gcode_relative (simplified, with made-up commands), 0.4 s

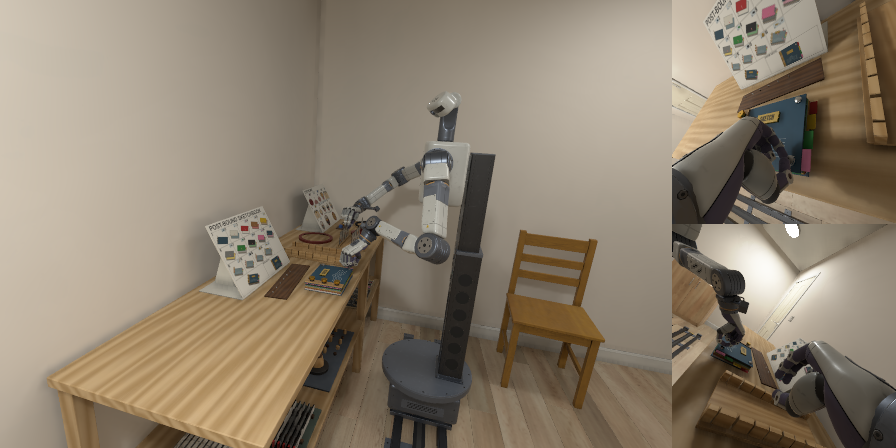R 480 -38 161, 12 64 -76, 13 75 65, 14, tips 15 32 124, 24 62 125, 7 61 125, -10 40 66, -21 39 59. L 384 254 44, 0 0 -100, -82 -58 0, 0, tips 18 -40 107, 19 -52 109, 7 -43 74, -10 -40 66, -22 -39 59. Base. Camera 41 1583 590, 29 -93 -25, -95 -31 5

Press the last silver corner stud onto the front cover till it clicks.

T1 G91 G1 X0.0 Y0.0 Z0.0 A0.0 B0.0 C0.0 S14.2
T2 G91 G1 X0.6 Y-0.5 Z-10.6
T2 M100 (thumb) -0.1 -0.4 -1.5
T2 M100 (index) 1.0 2.7 -1.5
T2 M100 (middle) 0.1 0.0 -3.2
T2 M100 (ring) 0.0 -0.1 -3.0
T2 M100 (little) 0.8 -1.0 -2.0
